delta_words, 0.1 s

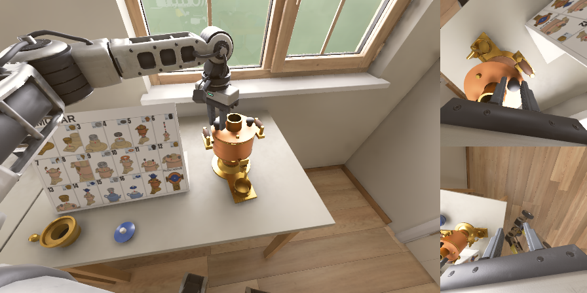R 367 159 133, 0 100 0, 53 0 -85, 42. L -8 310 395, 1 100 0, -79 1 62, 29. Base. Head 11 46. Camera 522, 0 72 69, 100 0 0

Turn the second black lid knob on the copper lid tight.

L right 0 ccw 26 B500500500
